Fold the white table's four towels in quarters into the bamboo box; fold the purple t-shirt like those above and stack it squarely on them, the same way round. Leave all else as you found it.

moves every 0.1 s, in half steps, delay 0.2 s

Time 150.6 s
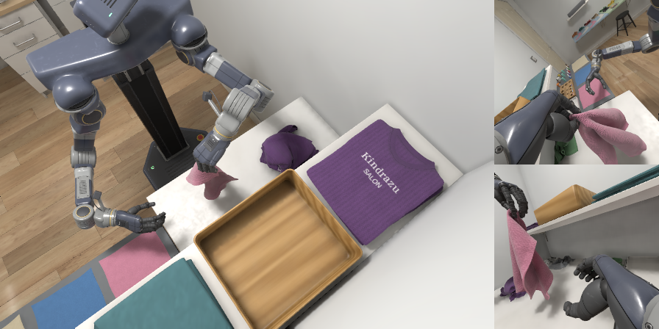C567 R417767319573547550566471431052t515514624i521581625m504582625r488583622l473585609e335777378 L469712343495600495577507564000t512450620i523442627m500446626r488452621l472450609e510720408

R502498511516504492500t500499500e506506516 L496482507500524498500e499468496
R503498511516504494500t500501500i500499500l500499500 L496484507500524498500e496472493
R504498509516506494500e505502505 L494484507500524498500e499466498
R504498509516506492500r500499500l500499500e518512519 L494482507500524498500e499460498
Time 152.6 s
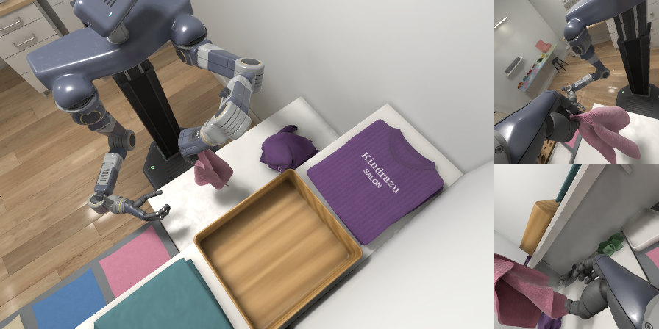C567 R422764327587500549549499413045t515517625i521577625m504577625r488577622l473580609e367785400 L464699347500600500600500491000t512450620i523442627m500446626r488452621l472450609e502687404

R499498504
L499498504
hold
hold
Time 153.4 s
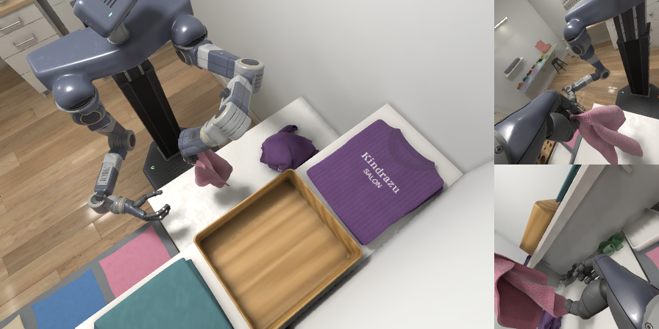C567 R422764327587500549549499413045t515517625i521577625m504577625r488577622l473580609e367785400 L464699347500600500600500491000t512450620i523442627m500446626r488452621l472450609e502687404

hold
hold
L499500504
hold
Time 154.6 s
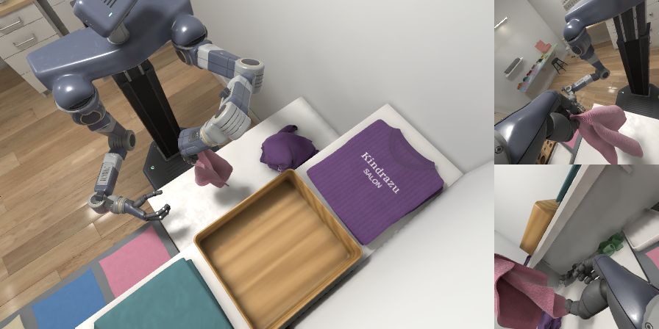C567 R422764327587500549549499413045t515517625i521577625m504577625r488577622l473580609e367785400 L464699347500600500600500491000t512450620i523442627m500446626r488452621l472450609e502687404

R501500504 L502498500
R505500505502502499500 L505498497500496500500
R507498506 L506498493500492500500
R507498506500502498500 L506498491500490500500
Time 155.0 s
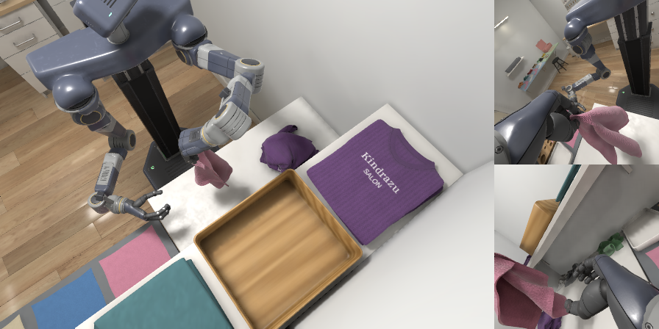C567 R422765327587500549549500413045t515517625i521577625m504577625r488577622l473580609e367785400 L464699347500600500600500492000t512450620i523442627m500446626r488452621l472450609e502687404

R506500508 L506498491500488500500
R506500508500502498500 L509498490500488500500
R508498508500502498500 L509498490500488500500
R508498508500502498500e508500510 L509498490500488500500
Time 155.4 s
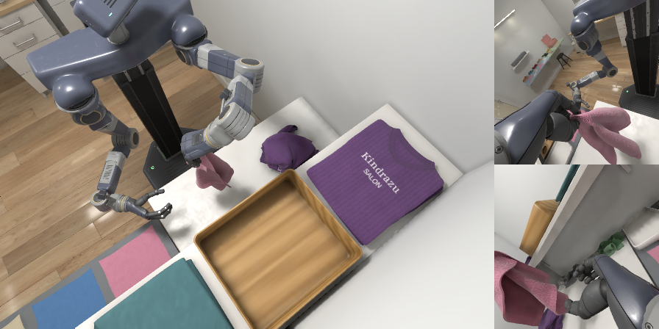C567 R424764328588498547547500412045t515517625i521577625m504577625r488577622l473580609e371785403 L466698344500600500600500502000t512449620i523442627m500446626r488452621l472450609e502686404

R508498508500504498500 L509498490500488500500
R508500508 L507498489498488500500
R509500506500502498500 L507498489498488500500
R509500506500502498500 L508498492500488500500
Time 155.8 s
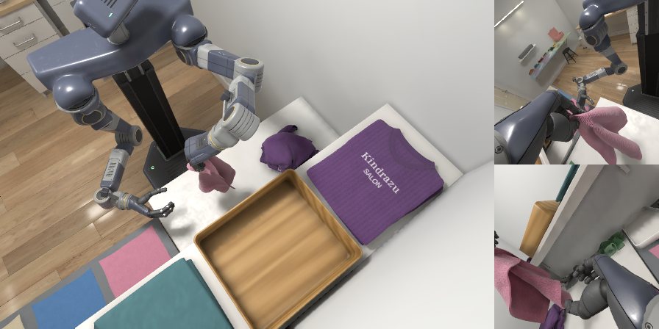C567 R426764329589496545545500411045t515517625i521577625m504577625r488577622l473580609e375784405 L468698341500600500599500511000t512449620i523442626m500446626r488452621l472450609e502686404

R508498508500502498500 L509498490500488500500
R508498508502502499500 L509498490500488500500
R508500508502502499500 L507496489500488500500e497490503
R506500508500502498500 L507496489500488500500
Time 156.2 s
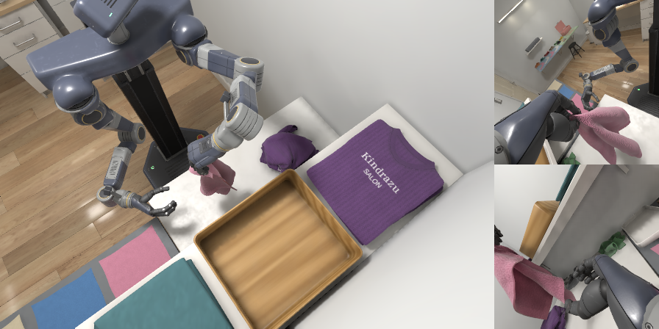C567 R428764330590495544544500410045t515517625i521577625m504577625r488577622l473580609e377784407 L470698338500600500598500519000t512449620i523442626m500446626r488452621l472450609e502686405

R506498508500504498500 L507498489500488500500
R509498506 L507500489500488500500
R509500506500502498500 L509498490500488500500
R508500508500502498500 L509498490498488500500
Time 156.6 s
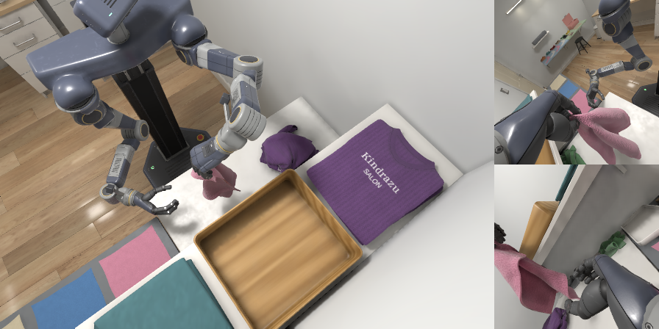C567 R430764332591493542542500409045t515517625i521577625m504577625r488577622l473580609e381782410 L472698335500600500596500529000t512449620i523442626m500446626r488452621l472450609e501684405

R508500508500502498500 L507498489498488500500
R506500508500502498500 L506498491500486500500
R507498506500502498500 L507496489500488500500
R507498506500502498500 L506498491500490498500
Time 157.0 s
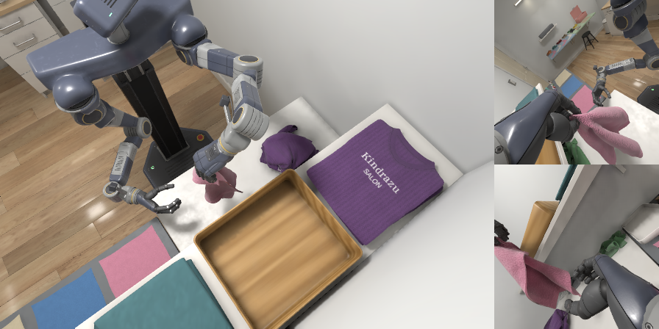C567 R432765333591491540540500409045t515517625i521577625m504577625r488577622l473580609e384781413 L474698332499600500592501539000t512449620i523442626m500446626r488452621l472450609e501684405

R507500506500502498500 L504498493500490498500
R503500505 L503498495500492500500
R501498504 L502498499
hold
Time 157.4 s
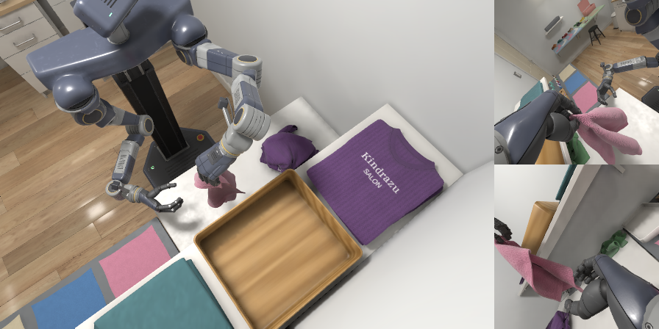C567 R434764334592490539539500408045t515517625i521577625m504577625r488577622l473580609e386780414 L476698330500600500590500544000t512449620i523442626m500446626r488452621l472450609e501683405

hold
hold
hold
hold
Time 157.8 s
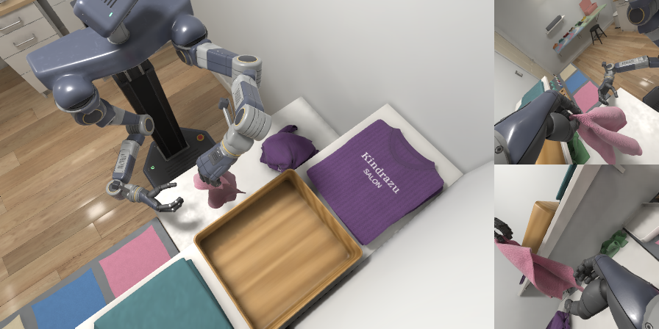C567 R434764334592490539539500408045t515517625i521577625m504577625r488577622l473580609e386780415 L476698329500600500589500545000t512449620i523442626m500446626r488452621l472450609e500683404

R498500501
hold
hold
hold
